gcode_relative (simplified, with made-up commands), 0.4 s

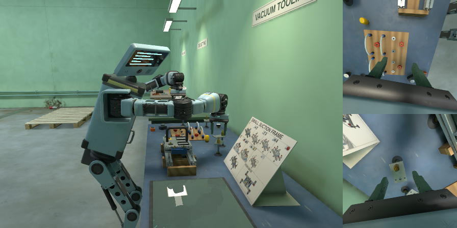R 619 -149 138, -1 0 -100, -90 44 1, 66. L 408 199 256, 0 -1 -100, -99 16 -1, 66. Base. Camera 235 -1422 529, 7 98 -20, 100 -7 -1

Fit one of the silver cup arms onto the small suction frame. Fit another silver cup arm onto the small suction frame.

T1 G91 G1 X4.9 Y4.8 Z-4.4 A0.1 B0.0 C0.5 S66.2
T2 G91 G1 X15.4 Y82.8 Z-28.3 A-0.3 B0.5 C37.6 S66.3
